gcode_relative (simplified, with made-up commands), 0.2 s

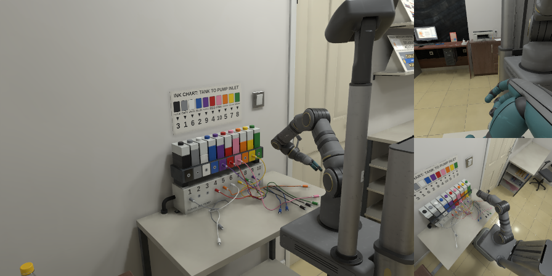R 331 -261 152, -30 -67 -67, -91 42 0, 38, tips 12 5 95, 13 74 96, 6 37 62. Base. Camera -467 935 696, 79 -56 -26, -59 -81 -5

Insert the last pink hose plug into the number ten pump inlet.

G91 G1 X0.5 Y2.3 Z-12.4 A0.4 B0.3 C0.0 S37.0
M100 (thumb) 0.1 1.0 -1.0
M100 (index) 0.7 -1.5 -1.2
